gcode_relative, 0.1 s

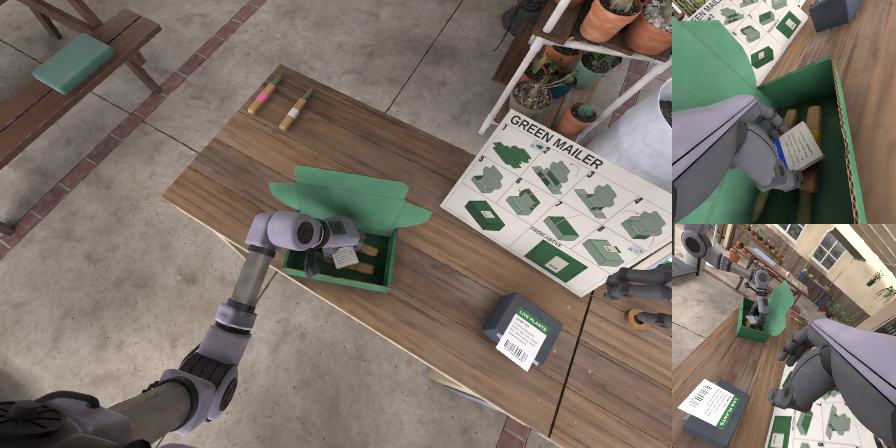R 407 -399 322, 2 14 -99, 35 93 14, 43, tips 15 18 124, 23 76 125, 5 76 125, -11 40 66, -27 38 59. L 436 69 44, 0 0 -100, -60 80 0, 56, tips 15 -9 124, 23 -80 125, 5 -80 125, -12 -43 56, -28 -40 51. Base. Camera 213 17 811, 34 11 -93, 31 -95 0

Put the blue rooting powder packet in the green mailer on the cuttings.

T1 G91 G1 X0.0 Y0.0 Z0.0 A0.0 B0.0 C0.0 S43.3
T2 G91 G1 X0.0 Y0.0 Z0.0 A0.0 B0.0 C0.0 S56.8
